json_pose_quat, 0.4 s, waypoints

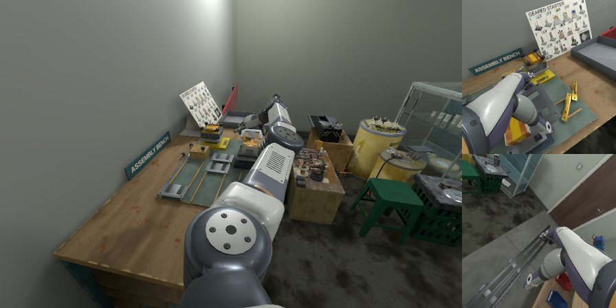R 624 2 276, 0 0 -100, 100 0 0, 96, tips 15 -12 123, 21 106 124, 4 106 125, -13 107 122, -28 104 102. L 279 962 147, 15 40 -91, 88 -46 -6, 96, tips 16 10 123, 23 -126 113, 3 -110 126, -13 -106 122, -38 -124 85. Base. Head 83 31. Camera 60 90 558, 10 85 -52, 99 -12 0
{"right": {"position": [0.624, 0.002, 0.276], "rotation": [0.000, 0.707, 0.707, 0.000], "gripper": 0.096, "thumb": [0.015, -0.012, 0.123], "index": [0.021, 0.106, 0.124], "middle": [0.004, 0.106, 0.125], "ring": [-0.013, 0.107, 0.122], "little": [-0.028, 0.104, 0.102]}, "left": {"position": [0.279, 0.962, 0.147], "rotation": [0.136, -0.839, -0.500, -0.169], "gripper": 0.096, "thumb": [0.016, 0.010, 0.123], "index": [0.023, -0.126, 0.113], "middle": [0.003, -0.110, 0.126], "ring": [-0.013, -0.106, 0.122], "little": [-0.038, -0.124, 0.085]}, "base": [0.000, 0.000, 0.000], "head": [1.450, 0.549]}

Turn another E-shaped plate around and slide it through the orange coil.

{"right": {"position": [0.625, 0.001, 0.275]}, "left": {"position": [0.281, 0.963, 0.126], "rotation": [0.139, -0.839, -0.495, -0.178], "thumb": [0.015, 0.004, 0.124], "middle": [0.003, -0.106, 0.127], "ring": [-0.012, -0.102, 0.123]}}
